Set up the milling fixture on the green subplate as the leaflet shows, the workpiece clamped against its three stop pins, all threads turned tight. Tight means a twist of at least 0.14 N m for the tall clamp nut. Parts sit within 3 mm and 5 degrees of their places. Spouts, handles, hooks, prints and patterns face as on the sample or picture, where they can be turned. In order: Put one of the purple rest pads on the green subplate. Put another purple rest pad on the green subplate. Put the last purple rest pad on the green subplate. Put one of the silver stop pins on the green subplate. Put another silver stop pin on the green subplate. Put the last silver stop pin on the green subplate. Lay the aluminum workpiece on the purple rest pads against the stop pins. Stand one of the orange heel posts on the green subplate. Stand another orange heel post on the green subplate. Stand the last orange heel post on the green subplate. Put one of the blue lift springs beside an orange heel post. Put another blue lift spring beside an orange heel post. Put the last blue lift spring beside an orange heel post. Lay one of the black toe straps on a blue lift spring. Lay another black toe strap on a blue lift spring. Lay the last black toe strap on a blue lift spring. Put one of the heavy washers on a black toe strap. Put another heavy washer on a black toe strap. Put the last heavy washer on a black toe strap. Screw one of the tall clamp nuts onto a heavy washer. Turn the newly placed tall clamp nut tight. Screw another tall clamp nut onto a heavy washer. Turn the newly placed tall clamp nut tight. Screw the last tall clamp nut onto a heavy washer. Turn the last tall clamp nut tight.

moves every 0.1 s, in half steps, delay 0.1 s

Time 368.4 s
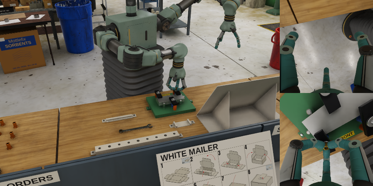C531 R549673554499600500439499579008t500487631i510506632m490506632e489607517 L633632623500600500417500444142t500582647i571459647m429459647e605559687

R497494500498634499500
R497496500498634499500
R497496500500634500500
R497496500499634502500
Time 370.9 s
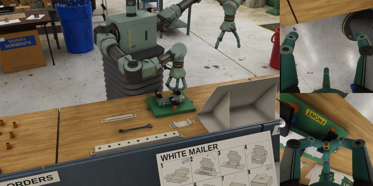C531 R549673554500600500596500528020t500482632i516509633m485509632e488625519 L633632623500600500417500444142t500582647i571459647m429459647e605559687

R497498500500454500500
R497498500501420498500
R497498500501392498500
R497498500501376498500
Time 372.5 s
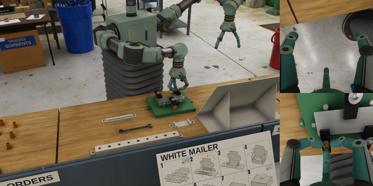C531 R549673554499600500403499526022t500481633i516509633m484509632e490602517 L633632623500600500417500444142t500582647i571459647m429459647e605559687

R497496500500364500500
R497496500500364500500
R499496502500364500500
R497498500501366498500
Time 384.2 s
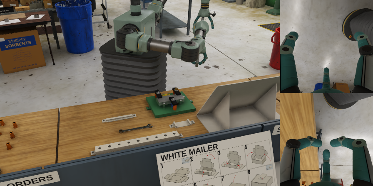C531 R587660608500600500524500597023t500480633i517509633m483510633e563610546 L616632713500600500465500406142t500582647i571459647m429459647e553559751

B502503571
B502503564
B502502556
B502502547
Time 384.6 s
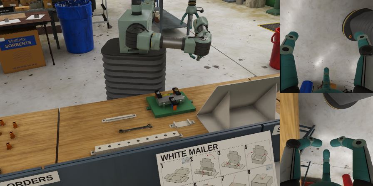C531 R592660633500600500501500600023t500480633i517509633m483510633e580610564 L596632742500600500487500401142t500582647i571459647m429459647e529559763

B502501538
B501501528
B500500517
hold
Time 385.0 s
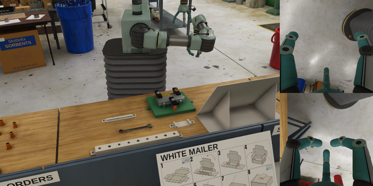C531 R593660645500600500490500599023t500480633i517509633m483510633e589610576 L584632754500600500499500400142t500582647i571459647m429459647e515559768

hold
hold
hold
hold
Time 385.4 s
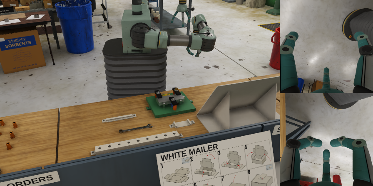C531 R592660646500600500488500599023t500480633i517509633m483510633e589611577 L582632755500600500500500400142t500582647i571459647m429459647e514559768

hold
hold
hold
R497494497
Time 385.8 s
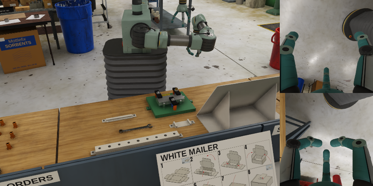C531 R592660646500600500489500599023t500480633i517509633m483510633e589611577 L582632755500600500500500400142t500582647i571459647m429459647e514559768

R497482497
R498464499
R498434499
R498406499
R497382497
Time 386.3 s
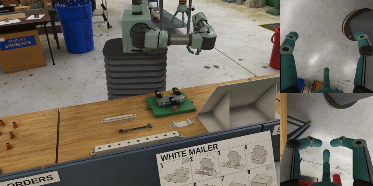C531 R592657646500600500488500599023t500480633i517509633m483510633e589607577 L582632755500600500500500400142t500582647i571459647m429459647e514559768

R497370497
R497368497
R497376497
R495394493
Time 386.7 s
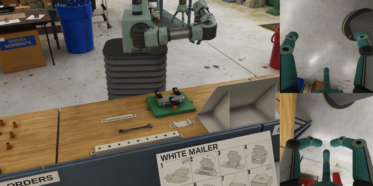C531 R593635646500600500489500599023t500480633i517509633m483510633e589592578 L582632755500600500500500400142t500582647i571459647m429459647e514559768

R492418485500498500500
R486446470500492500500
R479470453500484500500
R470490430498474499500
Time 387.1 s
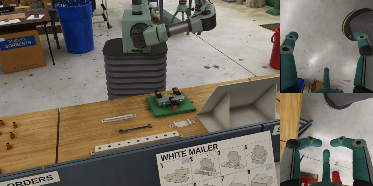C531 R592620645500600500487500599023t500480633i517509633m483510633e586580577 L582632755500600500500500400142t500582647i571459647m429459647e514559768

R463502414498466499500
R458508398496458499500
R453512389497454500500e481512402
R451512385494452500500e475510397
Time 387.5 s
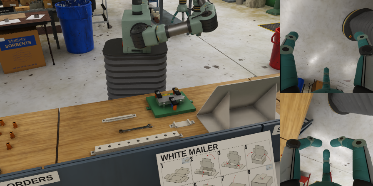C531 R587619632501600499470501595023t500480633i517509633m483510633e585579565 L582632755500600500500500400142t500582647i571459647m429459647e514559768

R448514382496452502500
R449512383494452500500
R449512383496452502500
R449512383494452500500
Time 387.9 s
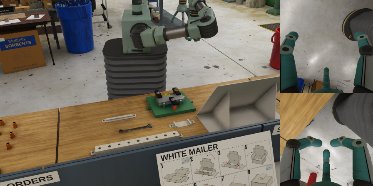C531 R579622613502600497445504583023t500480633i517509633m483510633e579581546 L582632755500600500500500400142t500582647i571459647m429459647e514559768

R448512382496452502500
R451512382496452502500
R451512382496452502500
R451512382494452500500
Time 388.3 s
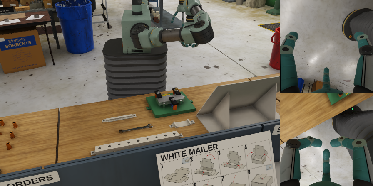C531 R571624593503600495424505564023t500480633i517509633m483510633e568582528 L582632755500600500500500400142t500582647i571459647m429459647e514559768

R449512383494452500500
R449512383493452502500
R449512383495450503500
R449512383495450503500
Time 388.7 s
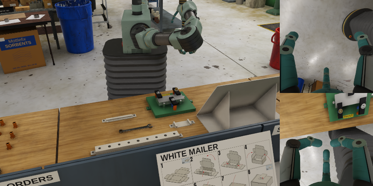C531 R563627573504600493409507541023t500480633i517509633m483510633e551584510 L582632755500600500500500400142t500582647i571459647m429459647e514559768

R452512383495450503500
R459514381495452503500
R469514379495452503500
R486514378495452503500
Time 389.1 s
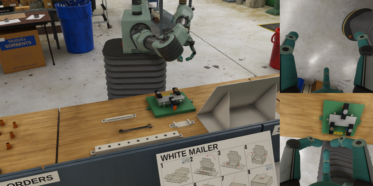C531 R555629553505600491401506513023t500480633i517509633m483510633e527589496 L582632755500600500500500400142t500582647i571459647m429459647e514559768

R502512378493450502500
R517512378492450503500
R524512379492450503500
R530512378492450503500
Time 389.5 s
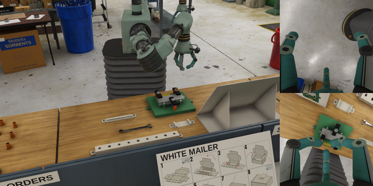C531 R555632533506599490401504485023t500480633i517509633m483510633e507599491 L582632754500600500500500400142t500582647i571459647m429459647e514559768

R530512378492450503500
R533512378492450503500
R533512378492452503500
R533512378492452503500
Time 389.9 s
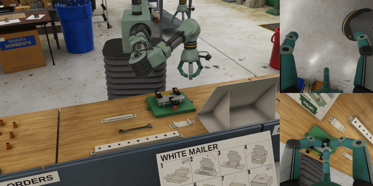C531 R559634515506599488408501461023t500480633i517509633m483510633e499604490 L582632754500600500500500400142t500582647i571459647m429459647e514559768

R533512378492452503500
R533510378492450503500
R531510380490450505500
R531510380490450505500
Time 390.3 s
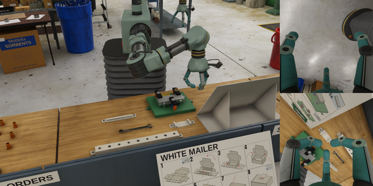C531 R565637492507599486424496435023t500480633i517509633m483510633e496604490 L582632754500600500500500400142t500582647i571459647m429459647e514559768

R533510381490450505500
R533512381492452503500
R533512381490452505500
R533510381490452505500
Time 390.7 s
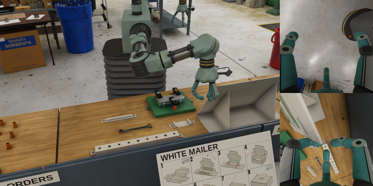C531 R571639471508598484446491416023t500480633i517509633m483510633e500603490 L582632754500600500500500400142t500582647i571459647m429459647e514559768

R532510383490452505500
R528510393492456506500
R525510406493462505500e565480510 Le504498498
R520516427495470503500e556482511
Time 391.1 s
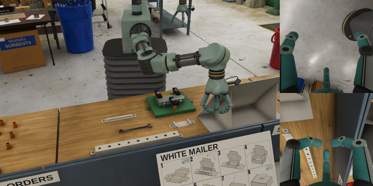C531 R576641451509598482471485405023t500480633i517509633m483510633e509601491 L582632754500600500500500400142t500582647i571459647m429459647e514559768

R515524445494478500500
R509540465494486500500
R503554481
R500566494
